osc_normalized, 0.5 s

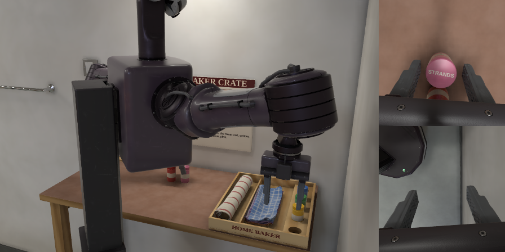R 302 -268 241, -1 0 -100, 75 -66 -1, 66. L 289 413 61, 23 -13 -97, -50 -87 0, 56. Base. Camera -194 -948 672, 33 90 -28, 94 -35 0

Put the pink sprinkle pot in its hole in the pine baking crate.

[0.000, 0.000, 0.000, 0.000, 0.000, 0.000, -0.19, 0.007, -0.014, -0.013, 0.000, 0.000, 0.000, -0.02, 0.000, 0.000, 0.000]
